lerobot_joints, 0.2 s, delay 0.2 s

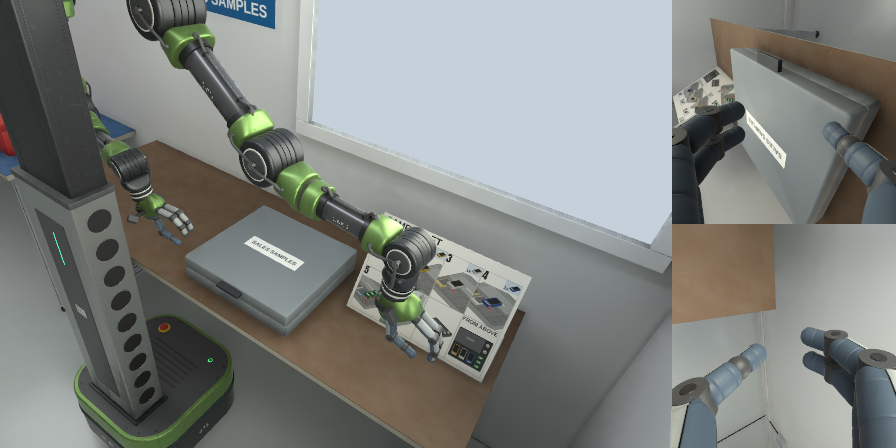R joints 95 47 40 -1 -93 -10, 33 -932 260, 5 -57 -82, 7 -82 57, 30, tips 0 -24 146, 12 23 147, -12 23 147. L joints -101 -15 105 -9 -79 18, 59 -192 168, 14 -79 -60, 0 60 -80, 67, tips 0 42 145, 12 -41 147, -12 -41 147. Torso joints 823. Base. Camera -578 -1057 982, 70 40 -59, 55 -83 9
{"right_j1.pos": 94.7, "right_j2.pos": 47.3, "right_j3.pos": 40.2, "right_j4.pos": -1.0, "right_j5.pos": -92.5, "right_j6.pos": -9.7, "right_grip.pos": 24, "right_thumb_x.pos": 0.0, "right_thumb_y.pos": -23.8, "right_thumb_z.pos": 145.7, "right_index_x.pos": 11.5, "right_index_y.pos": 22.7, "right_index_z.pos": 147.1, "right_middle_x.pos": -11.5, "right_middle_y.pos": 23.3, "right_middle_z.pos": 146.7, "left_j1.pos": -100.9, "left_j2.pos": -15.0, "left_j3.pos": 105.5, "left_j4.pos": -8.8, "left_j5.pos": -79.3, "left_j6.pos": 17.7, "left_grip.pos": 53, "left_thumb_x.pos": 0.0, "left_thumb_y.pos": 42.5, "left_thumb_z.pos": 145.3, "left_index_x.pos": 11.5, "left_index_y.pos": -41.1, "left_index_z.pos": 146.7, "left_middle_x.pos": -11.5, "left_middle_y.pos": -41.2, "left_middle_z.pos": 146.6, "t1.pos": 822.8, "forward.pos": 0.0, "left.pos": 0.0, "turn_left.pos": 0.0}

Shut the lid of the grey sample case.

{"right_j1.pos": 94.7, "right_j2.pos": 47.3, "right_j3.pos": 40.1, "right_j4.pos": -1.0, "right_j5.pos": -92.5, "right_j6.pos": -9.7, "right_grip.pos": 24, "right_thumb_x.pos": 0.0, "right_thumb_y.pos": -23.9, "right_thumb_z.pos": 145.6, "right_index_x.pos": 11.5, "right_index_y.pos": 22.0, "right_index_z.pos": 147.1, "right_middle_x.pos": -11.5, "right_middle_y.pos": 23.4, "right_middle_z.pos": 146.7, "left_j1.pos": -94.5, "left_j2.pos": -21.9, "left_j3.pos": 117.6, "left_j4.pos": -6.9, "left_j5.pos": -87.2, "left_j6.pos": 10.1, "left_grip.pos": 56, "left_thumb_x.pos": 0.0, "left_thumb_y.pos": 44.5, "left_thumb_z.pos": 145.3, "left_index_x.pos": 11.5, "left_index_y.pos": -43.1, "left_index_z.pos": 146.7, "left_middle_x.pos": -11.5, "left_middle_y.pos": -43.2, "left_middle_z.pos": 146.6, "t1.pos": 822.8, "forward.pos": 0.0, "left.pos": 0.1, "turn_left.pos": 0.0}
